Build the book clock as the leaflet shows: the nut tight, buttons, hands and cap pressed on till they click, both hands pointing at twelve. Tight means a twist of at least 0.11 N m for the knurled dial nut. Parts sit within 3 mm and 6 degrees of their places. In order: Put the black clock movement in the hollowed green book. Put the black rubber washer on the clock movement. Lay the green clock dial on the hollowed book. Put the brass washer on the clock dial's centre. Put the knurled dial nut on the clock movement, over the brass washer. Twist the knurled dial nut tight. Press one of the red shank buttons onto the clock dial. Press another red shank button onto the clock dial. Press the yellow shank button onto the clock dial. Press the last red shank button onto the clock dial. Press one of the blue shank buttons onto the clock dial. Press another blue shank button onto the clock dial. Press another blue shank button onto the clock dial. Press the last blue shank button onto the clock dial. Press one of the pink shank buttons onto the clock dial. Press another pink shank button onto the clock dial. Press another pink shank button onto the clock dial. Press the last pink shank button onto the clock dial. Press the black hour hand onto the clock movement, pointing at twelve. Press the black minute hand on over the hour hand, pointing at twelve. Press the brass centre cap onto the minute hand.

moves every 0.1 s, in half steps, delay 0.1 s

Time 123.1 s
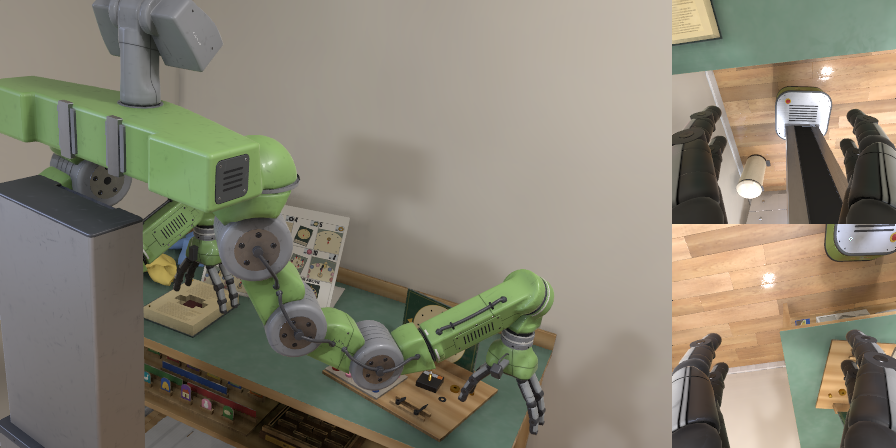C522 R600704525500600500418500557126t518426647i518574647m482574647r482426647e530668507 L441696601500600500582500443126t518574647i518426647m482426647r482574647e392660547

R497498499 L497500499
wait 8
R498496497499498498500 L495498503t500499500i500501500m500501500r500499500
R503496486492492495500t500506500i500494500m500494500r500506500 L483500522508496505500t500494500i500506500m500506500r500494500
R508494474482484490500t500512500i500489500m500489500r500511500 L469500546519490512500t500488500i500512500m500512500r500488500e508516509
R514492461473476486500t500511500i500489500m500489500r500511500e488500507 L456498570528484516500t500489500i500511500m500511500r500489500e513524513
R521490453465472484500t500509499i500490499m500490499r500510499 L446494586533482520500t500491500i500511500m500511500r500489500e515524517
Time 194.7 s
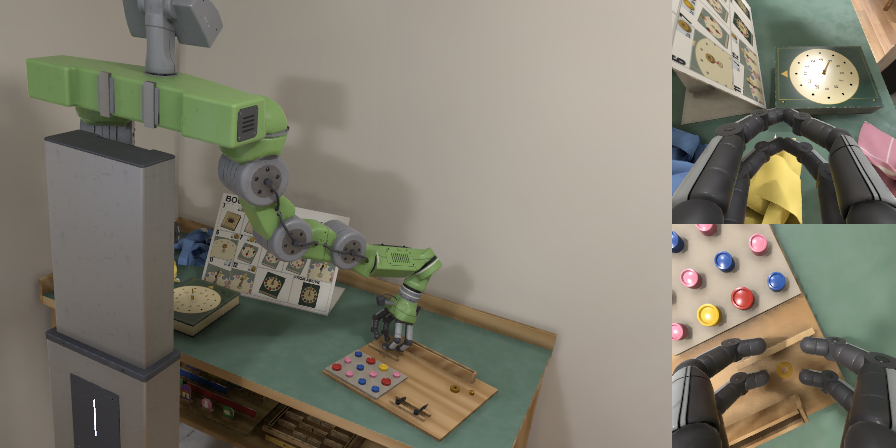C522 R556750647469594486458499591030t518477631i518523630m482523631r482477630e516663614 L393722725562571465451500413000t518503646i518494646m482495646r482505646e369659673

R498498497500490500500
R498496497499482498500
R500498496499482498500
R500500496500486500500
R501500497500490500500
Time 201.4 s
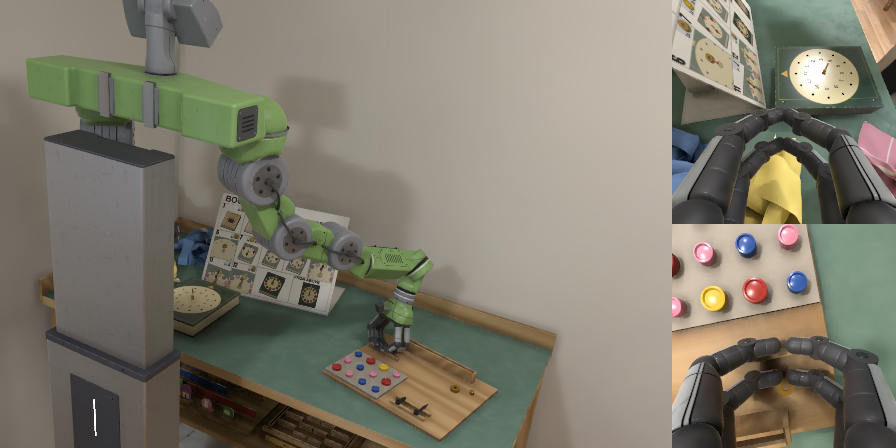C522 R555752646474594478436500577003t518490631i518510631m482510631r482490631e514665616 L393722725562571465451500413000t518503646i518494646m482495646r482505646e369659673

R499484498
R499488498
hold
hold
hold
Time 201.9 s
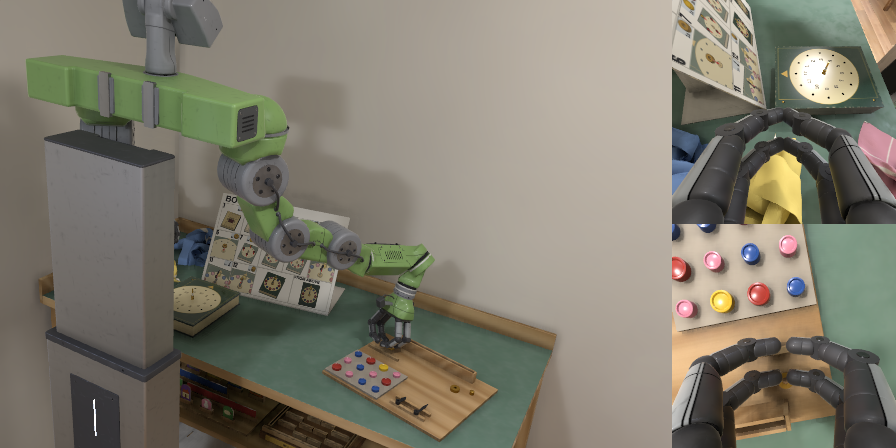C522 R555750646474594478436500577004t518490631i518510631m482510631r482490631e514665615 L393722725562571465451500413000t518503646i518494646m482495646r482505646e369659673

R504494502500490500500t500495500i500505500m500505500r500495500
R510492506500482500500t500489500i500511500m500511500r500489500
R511496507500482500500t500488501i500512500m500512500r500488500
R509502507500484500500
R505502504t500496500
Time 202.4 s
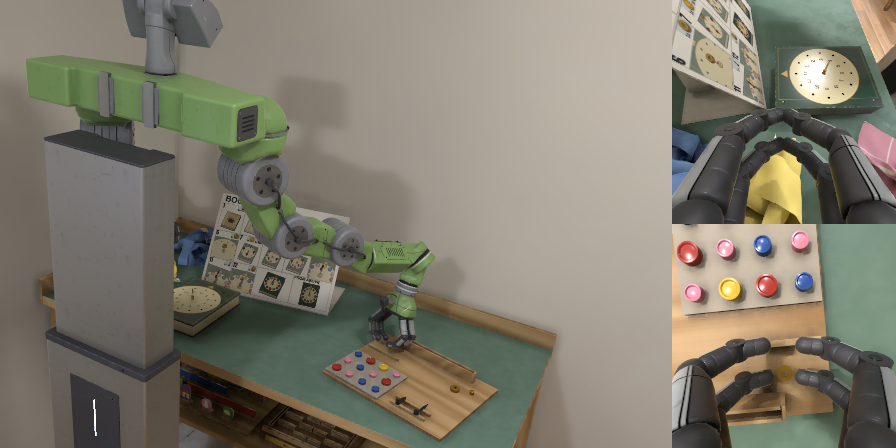C522 R557749647476594475428500569025t518479632i518520631m482520631r482480631e515663617 L393722725562571465451500413000t518503646i518494646m482495646r482505646e369659673

R502500499502496499500t500499499
hold
hold
R499512498t500505500i500497500m500497500r500503500
R499526498t500506500i500495500m500495500r500505500
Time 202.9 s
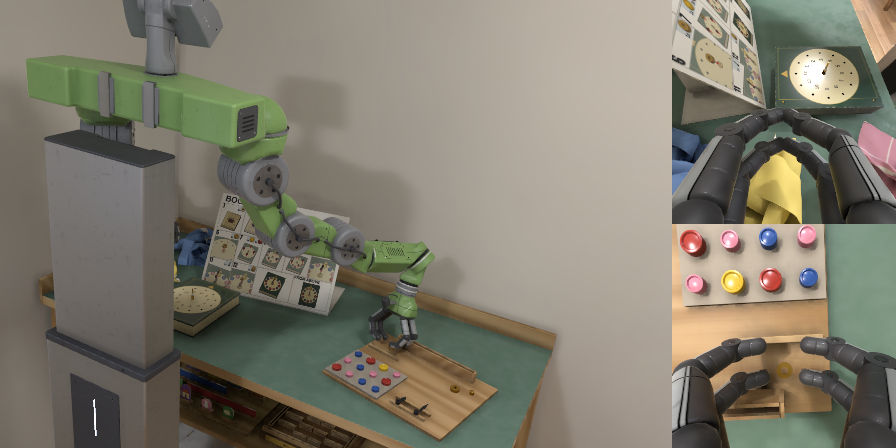C522 R558751648477594475426500567028t518478631i518522631m482522631r482478631e516663618 L393722724562571465451500413000t518503646i518494646m482495646r482505646e369659673

R500522500t500505500i500495500m500495500r500505500
R502510499t500503500i500495500m500495500r500505500
R499502498t500502500i500495500m500495500r500505500
Rt500502500i500495500m500495500r500505500
Rt500503500i500495500m500495500r500505500
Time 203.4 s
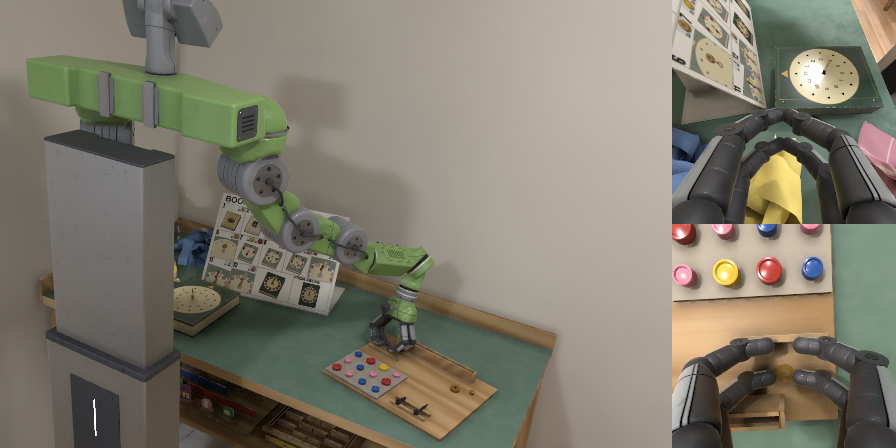C522 R558753648477594475426500567014t518484631i518515631m482515630r482485630e517663619 L393722725562571465451500413000t518503646i518494646m482495646r482505646e369659673

Rt500504500i500495500m500501500r500499500
Rt500504500i500497500m500501500r500499500
Rt500499499i500499499m500498499r500502499
Rt500502497i500494496m500492497r500508497
Rt500507494i500487491m500485492r500516492
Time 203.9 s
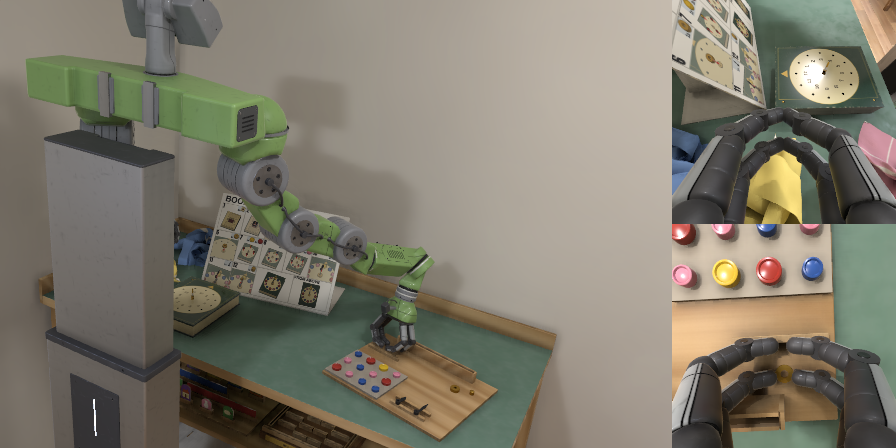C522 R558754648477594475426500567006t518487630i518509629m482515630r482485630e517663619 L393722725562571465451500413000t518503646i518494646m482495646r482505646e369659673

Rt500513492i500481487m500477486r500523486
R498498497m500477485r500524484
R498490497t500510495i500486491m500485492r500515491
R499482498t500507497i500489494m500489495r500512495
R496480498t500497504i500506504m500504505r500496505
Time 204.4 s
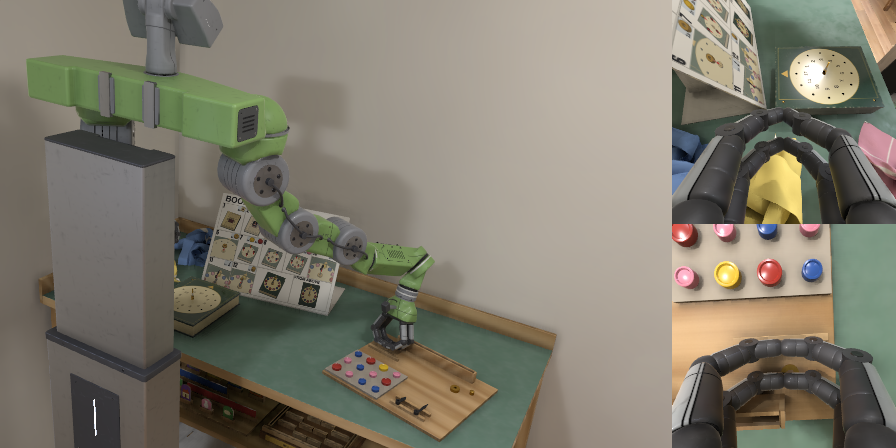C522 R558753648477594475426500567000t518493627i518504627m482505626r482494626e517663619 L393722725562571465451500413000t518503646i518494646m482495646r482505646e369659673

R498482497
R498488497m500504503
hold
hold
hold
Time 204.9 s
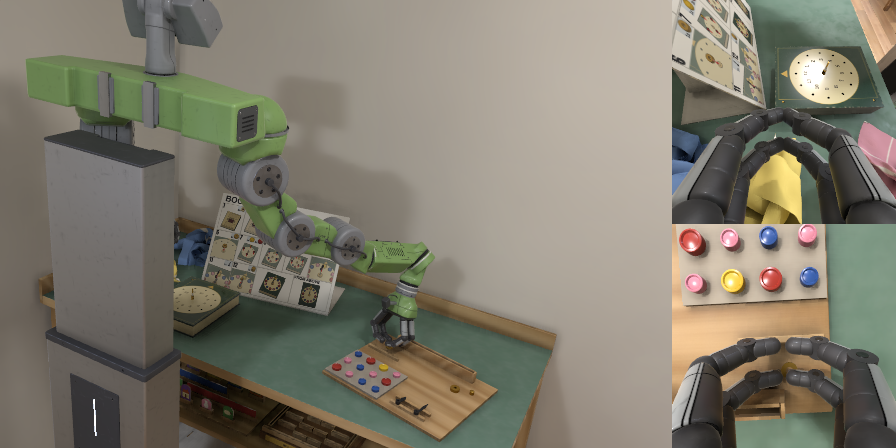C522 R558750648477594475426500567003t518490631i518509630m482510630r482490631e516663618 L393722725562571465451500413000t518503646i518494646m482495646r482505646e369659673

R497496499500508500500t500495500i500506500m500506500r500494500
R496494500500518500500t500489501i500511500m500511500r500489500
R497496499500520500500t500488500i500512500m500512500r500488500
R497500499500516500500
hold
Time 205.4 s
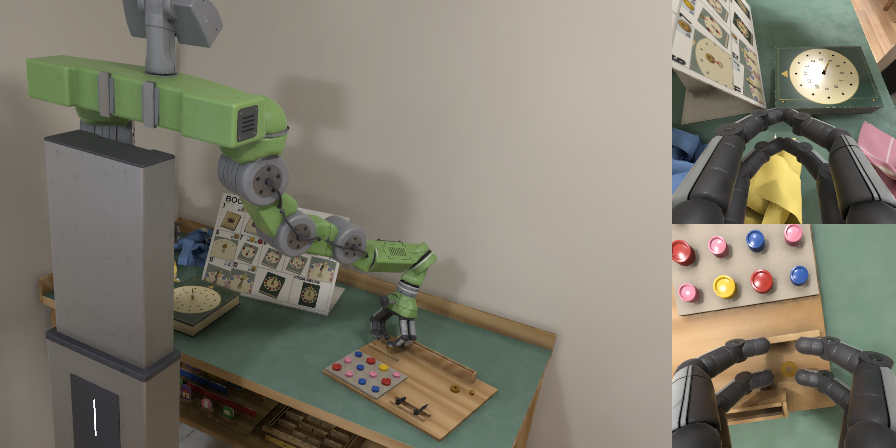C522 R557750648474594478435500576027t518478631i518521630m482521630r482479631e517662618 L393722725562571465451500413000t518503646i518494646m482495646r482505646e369659673

hold
hold
hold
R494504501t500505500i500497500m500497500r500503500
R490512503t500506500i500495500m500495500r500505500
R492516502t500505500i500495500m500495500r500505500
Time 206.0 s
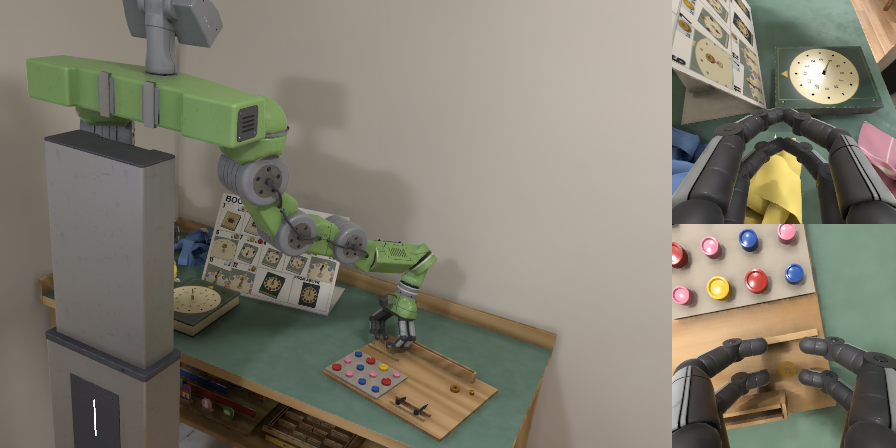C522 R557751649474594478435500576024t518481631i518520631m482520630r482480631e517662618 L393722725562571465451500413000t518503646i518494646m482495646r482505646e369659673

R497514499t500503500i500495500m500495500r500505500
R499510498t500502500i500495500m500495500r500505500
R499506498t500502500i500495500m500495500r500505500
R499502498t500503500i500495500m500495500r500505500
Rt500504500i500496500m500500501r500501500
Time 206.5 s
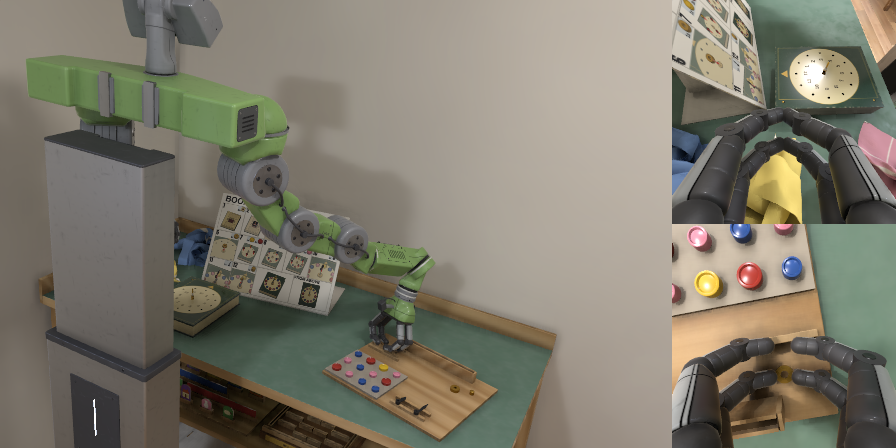C522 R557753649474594478435500576012t518485631i518513631m482515631r482485631e518662619 L393722724562571465451500413000t518503646i518494646m482495646r482505646e369659673

Rt500504500i500497500m500500499r500500499
Rt500499500i500499500m500498499r500502499
Rt500502497i500494496m500492496r500508496
Rt500507494i500487491m500485492r500516492
Rt500513491i500481486m500477486r500523486
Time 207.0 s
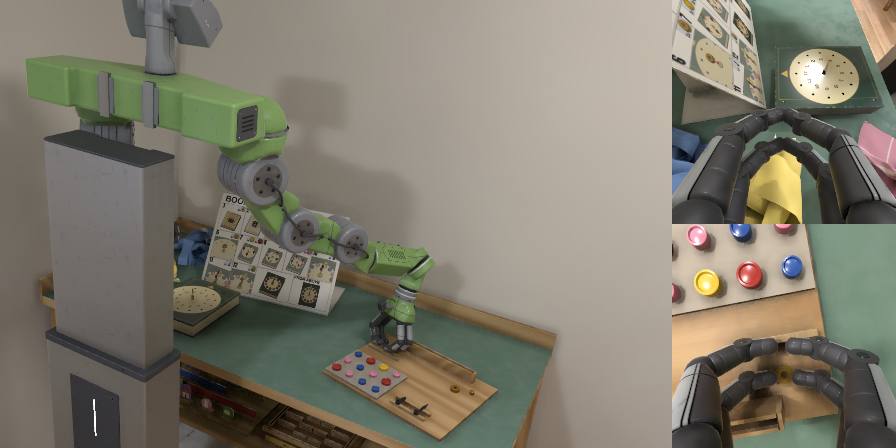C522 R557754649474594478435500576000t518490628i518505627m482515630r482485630e518662619 L393722725562571465451500413000t518503646i518494646m482495646r482505646e369659673

Ri500485490m500476485r500524485
Rt500508496i500487492
R496498498t500507497i500488492m500477486r500523486
R496490498t500506497i500490493m500479487r500521487
R498484497t500505497i500491494m500480488r500520488
R498480497t500504498i500492495m500482489r500518489e495504496 Le501498502
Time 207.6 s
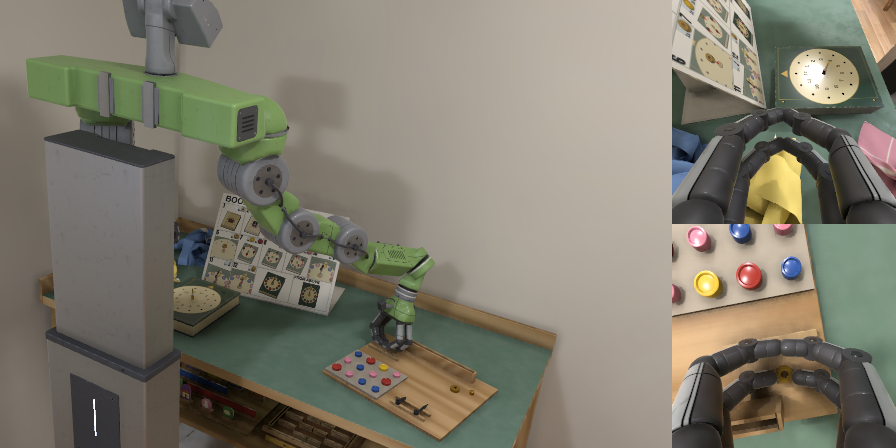C522 R556752650474594478435500576000t518492627i518503627m482515631r482485631e517663619 L393722725562571465451500413000t518503646i518494646m482495646r482505646e369659673

R498482497t500503498i500494495m500483490r500517490e496504498
R498488497t500502499i500494496m500484491r500516491
Ri500495497
Rm500485492
Rr500515492
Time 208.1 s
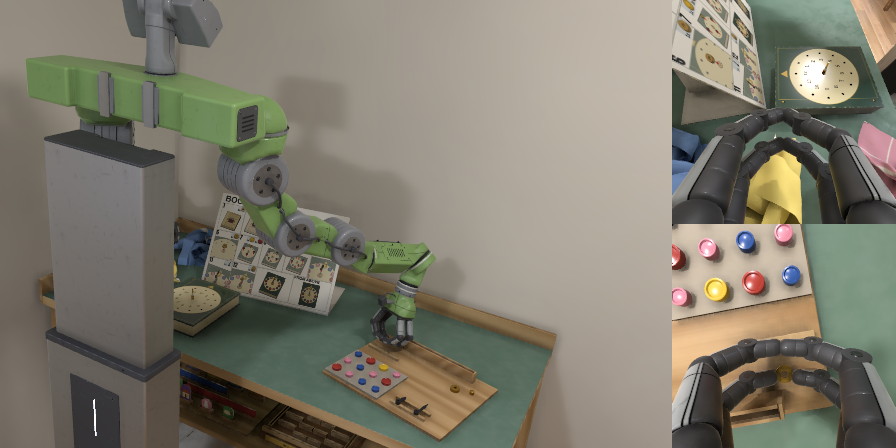C522 R556750649474594478435500576000t518492627i518503627m482515631r482485631e516663618 L393722725562571465451500413000t518503646i518494646m482495646r482505646e369658673

R496496500
R479488503
R457480507t500502499i500496497
R432478510
R411478515e436522482
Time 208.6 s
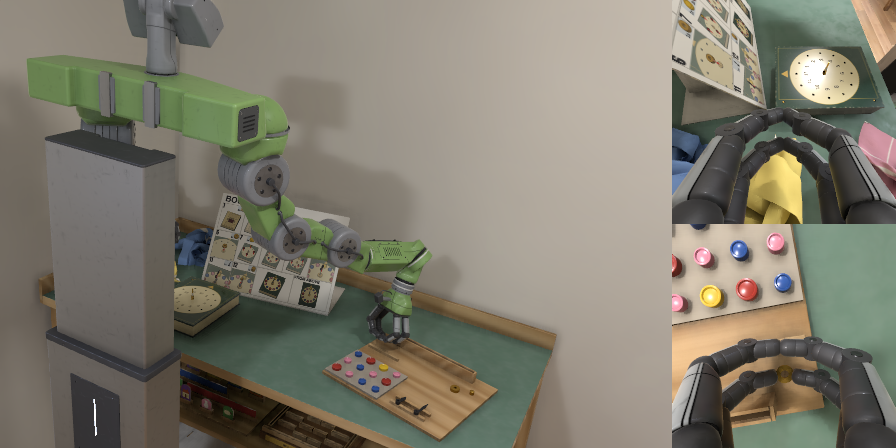C522 R551747651474594478435500576000t518491627i518503627m482515631r482485631e509666616 L393722725562571465451500413000t518503646i518494646m482495646r482505646e369658673

R397480519
R394480521
R393484519
R393484519
R391486520
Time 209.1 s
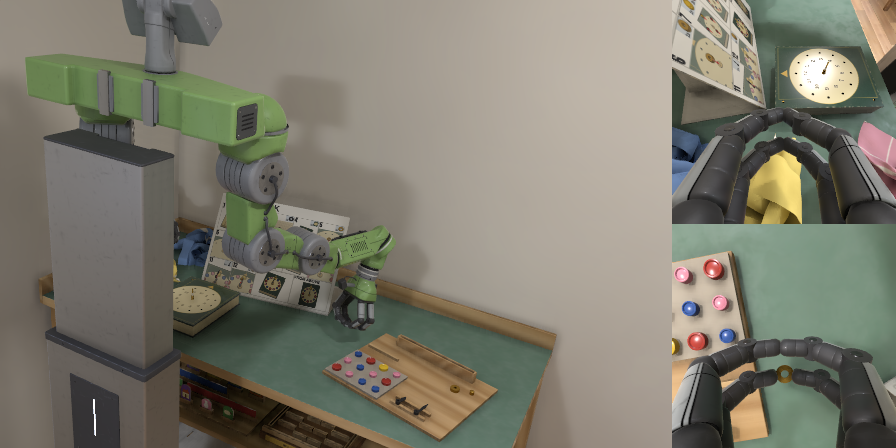C522 R524742656475594478435501576000t518491627i518503627m482515631r482485631e491669610 L393722725562571465451500413000t518503646i518494646m482495646r482505646e369658673

R392486522
R392486522
R393486519
R391486520
R394488521e466496497
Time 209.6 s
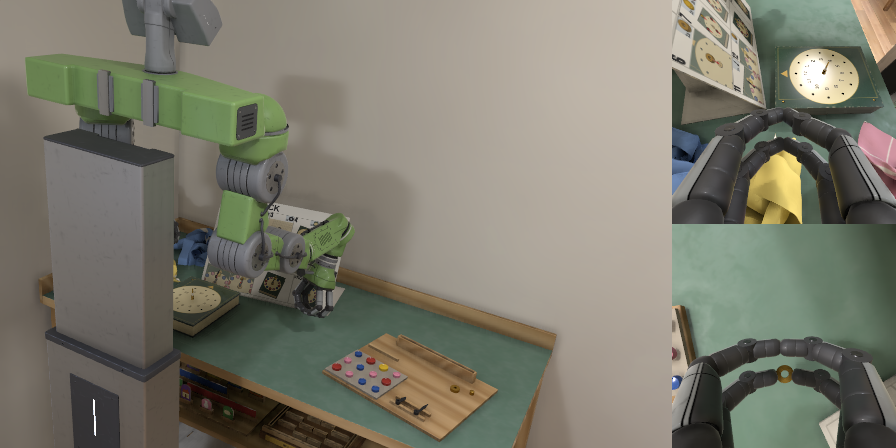C522 R499739662475594478435501576000t518491627i518503627m482515631r482485631e481667607 L393722725562571465451500413000t518503646i518494646m482495646r482505646e369658673

R392488522e469500500
R391488520
R391488520
R393490519
R394490521
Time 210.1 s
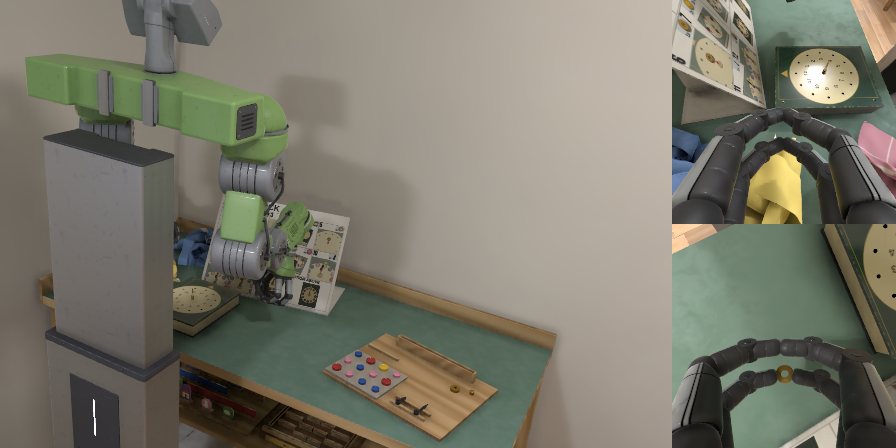C522 R470736668475594478435501576000t518491627i518503627m482515631r482485631e472666607 L393722725562571465451500413000t518503646i518494646m482495646r482505646e369658673

R392490522501498502500
R392490522
R392490522
R391492520
R393494519
